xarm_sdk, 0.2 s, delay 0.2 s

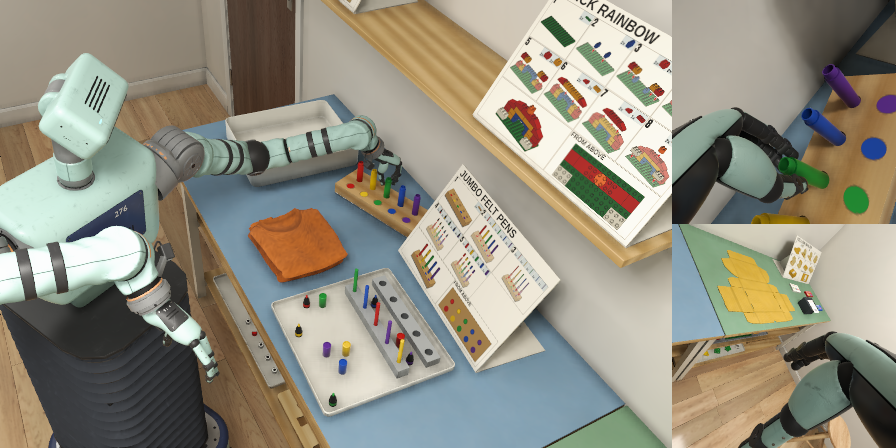R 478 -144 1187, 0 0 -100, 100 0 0, 81, tips 13 -10 103, 18 89 104, 3 90 105. L 302 775 878, 0 0 -100, -56 -83 0, 15, tips 12 -25 105, 19 -54 107, 3 -50 106. Base. Camera 1005 -553 2064, -41 62 -67, 81 58 5
right.set_servo_cartesian([478.0, -143.8, 1187.2, 180.0, -0.1, 90.0])
right.set_gripper_position(850)
right.move_thumb(12.6, -10.3, 103.3)
right.move_index(17.8, 89.0, 104.3)
right.move_middle(3.4, 89.6, 105.3)
left.set_servo_cartesian([301.9, 774.6, 878.3, 179.9, 0.0, -33.9])
left.set_gripper_position(156)
left.move_thumb(11.9, -24.5, 105.4)
left.move_index(18.6, -53.7, 106.7)
left.move_middle(3.2, -50.2, 106.1)
base.move(0.0, 0.0, 0.0)

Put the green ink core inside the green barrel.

right.set_servo_cartesian([478.2, -143.8, 1187.2, 180.0, -0.1, 90.0])
left.set_servo_cartesian([302.0, 774.7, 878.2, 179.9, 0.0, -33.9])
left.set_gripper_position(267)
left.move_thumb(12.7, -20.8, 104.4)
left.move_index(17.6, -58.0, 105.7)
left.move_middle(3.2, -58.2, 105.3)
